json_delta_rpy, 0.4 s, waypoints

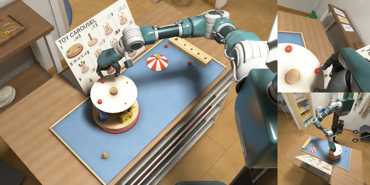R 498 -388 225, 0 0 -100, 100 1 0, 28, tips 15 17 124, 15 77 126, 6 43 74, -10 40 66, -21 39 59. Base. Camera 392 365 1193, -1 -56 -83, -100 2 1

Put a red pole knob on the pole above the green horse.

{"arm": {"position": {"x": -52.1, "y": -29.8, "z": 3.7}, "rotation": {"roll": 0.1, "pitch": -0.4, "yaw": -0.5}, "grip": 0.20, "thumb": {"thumb_x": 0.1, "thumb_y": 6.6, "thumb_z": 0.0}, "index": {"index_x": 0.0, "index_y": -6.5, "index_z": 0.0}, "middle": {"middle_x": 0.0, "middle_y": 0.0, "middle_z": 0.1}, "ring": {"ring_x": -0.1, "ring_y": 0.1, "ring_z": -0.3}, "little": {"little_x": 0.3, "little_y": -0.1, "little_z": 0.1}}, "base": {"forward": 0.0, "left": -0.1, "turn_left": 0.0}}
